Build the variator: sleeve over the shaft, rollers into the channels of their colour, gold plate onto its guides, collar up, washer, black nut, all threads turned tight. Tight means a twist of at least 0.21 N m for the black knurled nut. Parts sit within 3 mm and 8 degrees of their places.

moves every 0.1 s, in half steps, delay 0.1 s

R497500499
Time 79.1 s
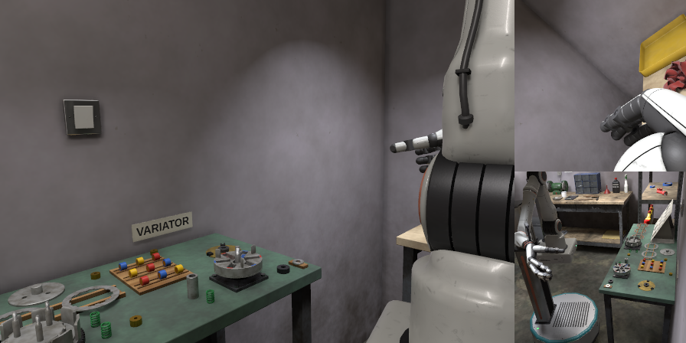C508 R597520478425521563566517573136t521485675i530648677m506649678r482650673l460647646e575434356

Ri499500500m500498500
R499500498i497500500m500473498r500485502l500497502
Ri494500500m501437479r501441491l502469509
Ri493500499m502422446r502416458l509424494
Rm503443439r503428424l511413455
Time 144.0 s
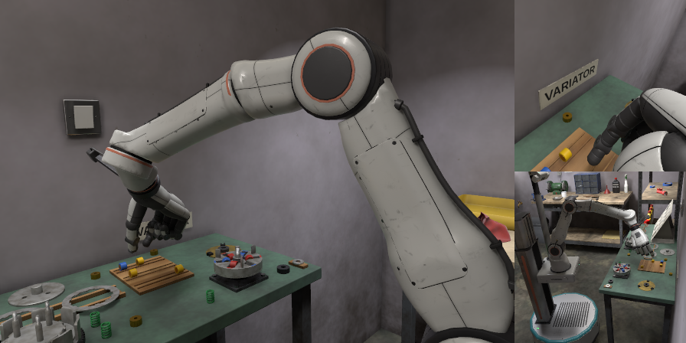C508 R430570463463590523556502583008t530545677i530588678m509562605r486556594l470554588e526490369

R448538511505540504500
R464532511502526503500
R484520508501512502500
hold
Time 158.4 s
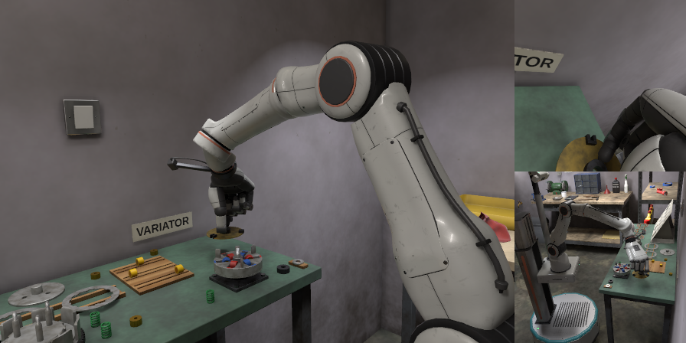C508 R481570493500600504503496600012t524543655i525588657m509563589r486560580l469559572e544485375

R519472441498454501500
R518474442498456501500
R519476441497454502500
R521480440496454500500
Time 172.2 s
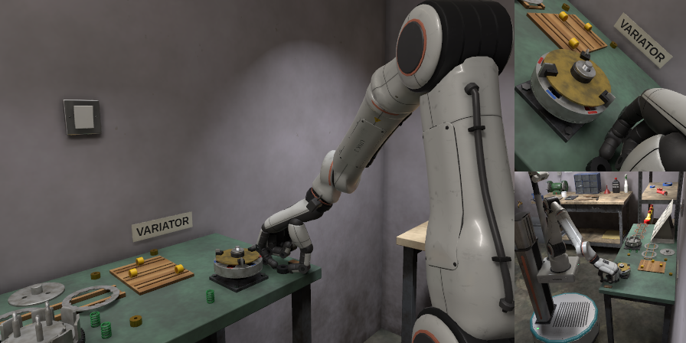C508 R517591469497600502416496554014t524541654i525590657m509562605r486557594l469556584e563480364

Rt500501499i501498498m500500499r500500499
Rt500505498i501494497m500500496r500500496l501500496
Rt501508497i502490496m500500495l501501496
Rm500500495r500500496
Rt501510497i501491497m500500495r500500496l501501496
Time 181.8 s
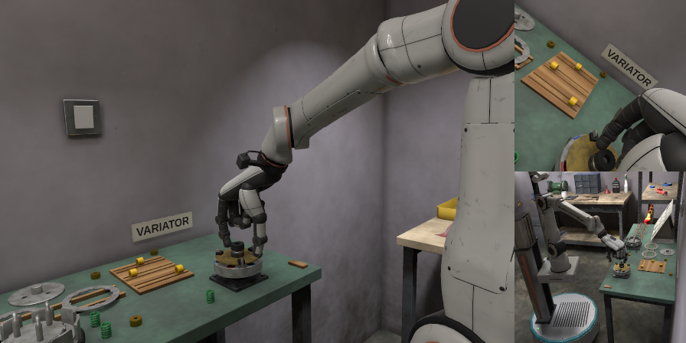C508 R495566453500600501427500569052t522518676i525620679m509562605r486557594l470556585e566477344

R535500511500480500500i497497500
R535500499500480500500i497493500
R531502490498480501500i497490500
R523502481498480501500i500486500
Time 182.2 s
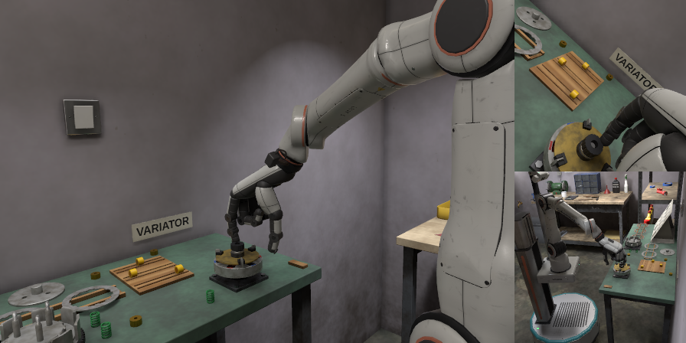C508 R502566456500600502418499557055t522518676i519626678m509562605r486557594l470556585e565477346

R512502474497478499500i503484500
R497504469496476498500i504484500
R484508470494474499500i504489500
R475508483496474498500
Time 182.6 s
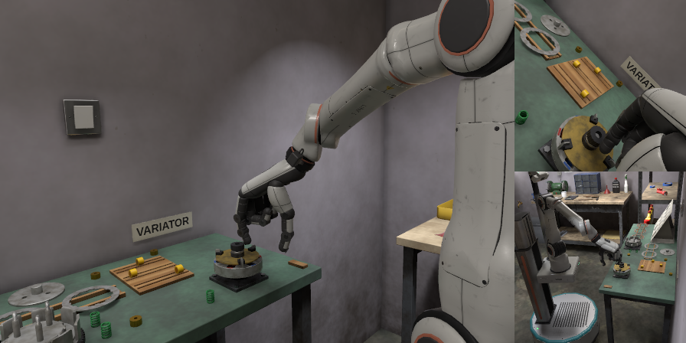C508 R505566452499600502410498544046t522518676i520607677m509562605r486557594l470556585e565477345

R473504498496476498500i502502501
R471502511497476499500i501507501
R473504522497476499500i500512502
R481504533499478498500i498515501
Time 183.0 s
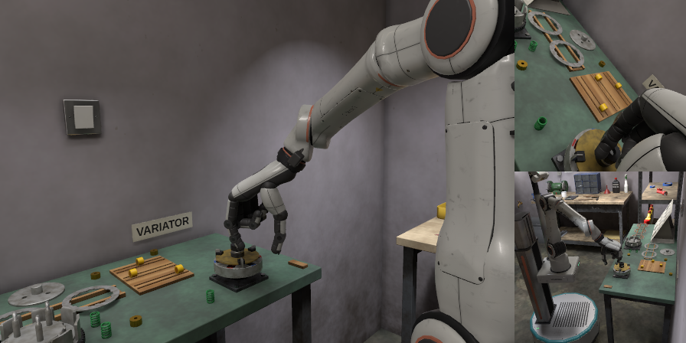C508 R499566451499600501404499527043t522518676i524601677m509562605r486557594l470556585e563478353

R491504541500480500500i497518501
R504504547500480500500i497515500
R514504541499482498500i497506500
R512502523499490498500i498501500
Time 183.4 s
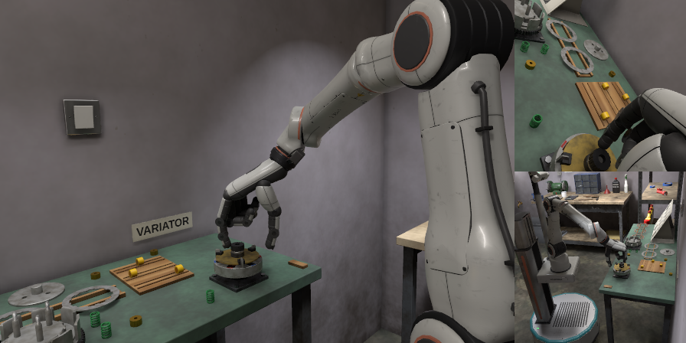C508 R497567458499600501401499512052t522518676i522620678m509562605r486557594l470556585e560479363

Ri498497500
Ri500494500
Ri501493500
Ri501493500
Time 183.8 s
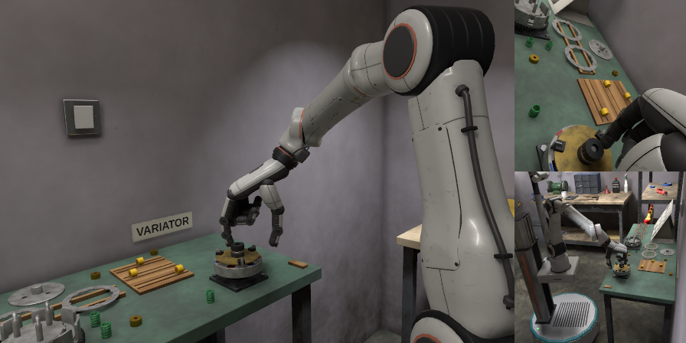C508 R499567461500600501400500508053t522518676i520621678m509562605r486557594l470556585e559480367

Ri501492500
Ri501492500
Ri501491500
R510498501i502491500
R522500505i502490500
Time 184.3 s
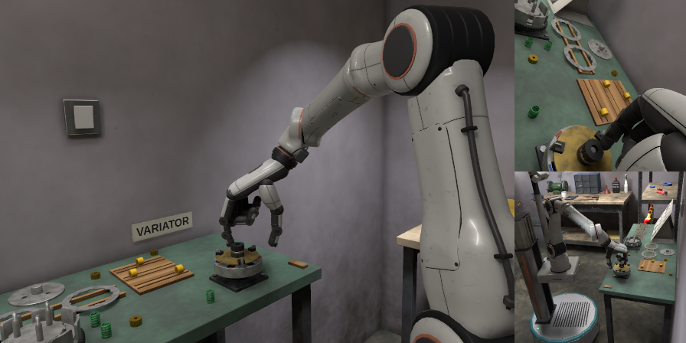C508 R499567461500600501400500508052t522518676i520619678m509562605r486557594l470556585e559480367

R532500501i502489500
R534500490i502487499
R528500477i503486499
R519500467i504490500
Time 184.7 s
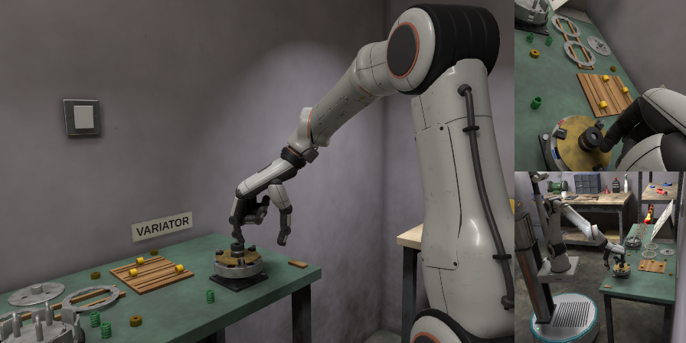C508 R505567462500600502400500509048t522518676i519610677m509562605r486557594l470556585e561480365

R505500464i504496500
R494500464i502503501
R485500472i500506501
R478500481i499508501
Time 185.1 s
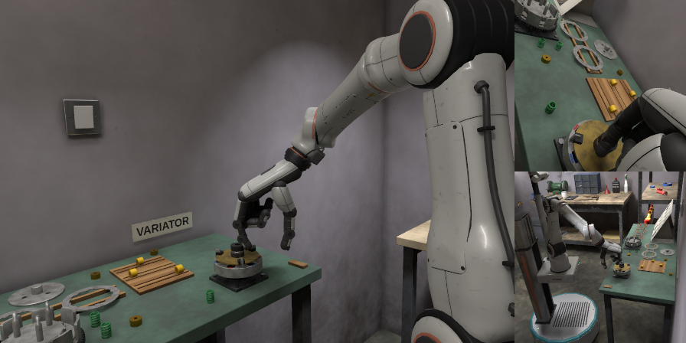C508 R505567454500600501400500508044t522518676i523604677m509562605r486557594l470556585e562479360

R471500492i499511501
R469500503i499514501
R468498509i498516501
R468496506i497515500
